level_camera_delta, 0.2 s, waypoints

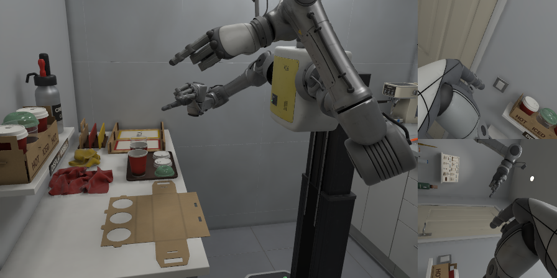R -127 257 1167, -70 26 -66, 47 -52 -71, 74, tips 9 -10 133, 17 112 134, 6 47 80, -11 44 71. L -37 62 746, -74 52 42, 51 2 86, 74, tips 9 10 133, 16 -112 134, 6 -47 80, -11 -43 72. Base. Camera 1505, 1 31 95, 100 -2 0

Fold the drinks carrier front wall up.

R459551533475533442501t500500500m500500500r500500501 L500500500500500500500t500500500i501500501m500500501r500500501 B500500500
